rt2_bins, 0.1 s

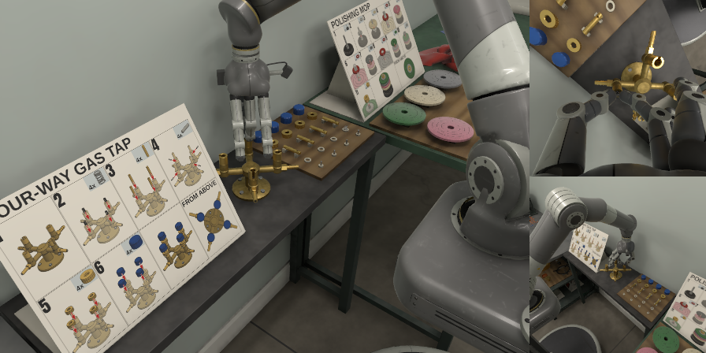R 631 -65 127, -4 4 -100, -72 69 6, 4, tips 0 -15 175, 30 100 175, 0 13 178, -30 100 175. Base. Camera 8 666 727, 49 -62 -61, -79 -62 0

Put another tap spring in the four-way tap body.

0 128 128 128 128 128 128 255 128 126 129 128 128 128 128 131 129 128 128 128 128 128 128
